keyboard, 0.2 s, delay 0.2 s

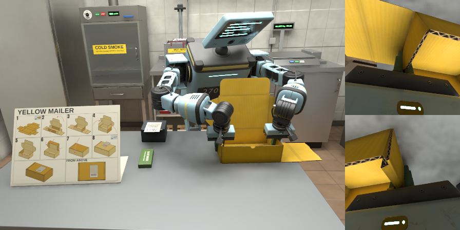R 188 554 965, 1 95 33, -100 1 1, 10. L 434 557 966, 0 96 27, -100 0 1, 2. Base. Camera 583, -1 37 93, 100 4 0

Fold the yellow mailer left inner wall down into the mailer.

R> r3 s1 x3 L> x2
